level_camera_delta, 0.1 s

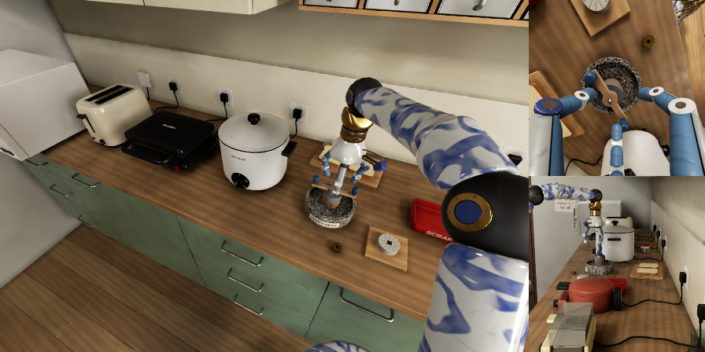R 214 468 477, 0 100 0, -99 0 -12, 70, tips 0 -43 147, 37 21 147, -37 21 147. Base. Camera 628, 0 69 73, 100 0 0

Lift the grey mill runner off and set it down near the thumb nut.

R501503520501504500501t500499500i500500500m500500500 B500500500
